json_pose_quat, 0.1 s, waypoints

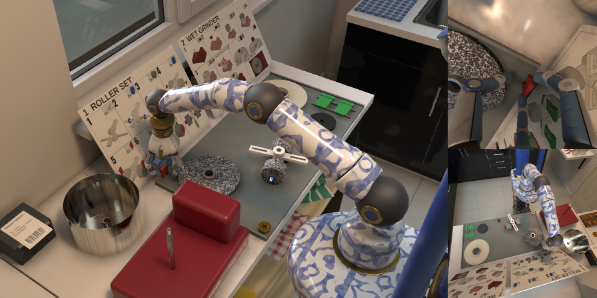R 677 -9 903, -1 0 -100, 100 -7 -1, 44, tips 0 -30 146, 26 15 146, -26 15 146. Base. Camera -31 801 1961, 39 -63 -67, -84 -54 1
{"arm": {"position": [0.677, -0.009, 0.903], "rotation": [0.003, -0.731, -0.683, 0.002], "gripper": 0.044, "thumb": [0.000, -0.030, 0.146], "index": [0.026, 0.015, 0.146], "middle": [-0.026, 0.015, 0.146]}, "base": [0.000, 0.000, 0.000]}

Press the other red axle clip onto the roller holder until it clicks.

{"arm": {"rotation": [0.002, -0.729, -0.684, 0.001], "gripper": 0.036, "index": [0.018, 0.011, 0.146], "middle": [-0.018, 0.011, 0.146]}}
